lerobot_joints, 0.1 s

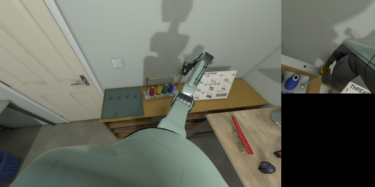R joints 11 56 56 20 -79 -29, 870 -64 284, 2 3 -100, 94 35 3, 13, tips 17 35 149, 24 79 150, 8 54 84, -13 51 74. Torso joints 744. Base. Head 24 54. Camera 98 29 865, 54 24 -81, 41 -91 0
{"j1.pos": 11.0, "j2.pos": 56.2, "j3.pos": 56.3, "j4.pos": 20.0, "j5.pos": -79.1, "j6.pos": -29.0, "grip.pos": 11, "thumb_x.pos": 17.0, "thumb_y.pos": 34.6, "thumb_z.pos": 149.1, "index_x.pos": 23.7, "index_y.pos": 79.2, "index_z.pos": 150.3, "middle_x.pos": 8.0, "middle_y.pos": 53.6, "middle_z.pos": 83.5, "ring_x.pos": -13.4, "ring_y.pos": 51.0, "ring_z.pos": 74.2, "t1.pos": 744.3, "forward.pos": 0.0, "left.pos": 0.0, "turn_left.pos": 0.0, "pan.pos": 24.1, "tilt.pos": 53.7}

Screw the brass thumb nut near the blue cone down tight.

{"j1.pos": 10.9, "j2.pos": 56.1, "j3.pos": 56.5, "j4.pos": 20.0, "j5.pos": -79.2, "j6.pos": -28.8, "grip.pos": 10, "thumb_x.pos": 20.9, "thumb_y.pos": 33.1, "thumb_z.pos": 149.1, "index_x.pos": 20.4, "index_y.pos": 80.6, "index_z.pos": 150.2, "middle_x.pos": 8.0, "middle_y.pos": 53.5, "middle_z.pos": 82.8, "ring_x.pos": -13.3, "ring_y.pos": 51.0, "ring_z.pos": 73.4, "t1.pos": 744.4, "forward.pos": 0.0, "left.pos": 0.0, "turn_left.pos": 0.0, "pan.pos": 24.1, "tilt.pos": 53.7}
